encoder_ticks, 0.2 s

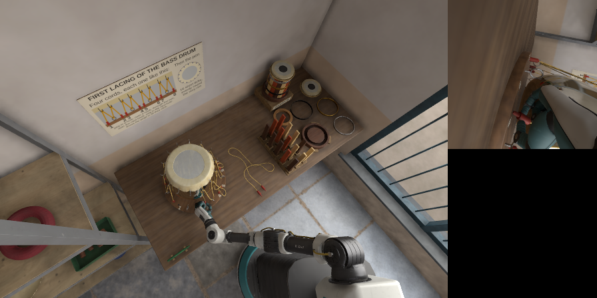R joints 24 9 31 -80 -54 50, 485 -476 40, -26 -84 -47, 94 -34 7, 3, tips 17 33 107, 19 57 107, 6 45 63, -10 43 56, -22 41 51. Torso joints 400. Base. Camera 437 -241 1405, -6 -38 -92, -100 7 3
2324,2151,2401,1133,1438,2623,3,17,33,107,19,57,107,6,45,63,-10,43,56,-22,41,51,400,0,0,2048

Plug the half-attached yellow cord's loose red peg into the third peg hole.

2332,2151,2383,1127,1440,2634,0,18,37,105,20,52,104,6,45,62,-11,42,56,-21,41,51,400,0,0,2048
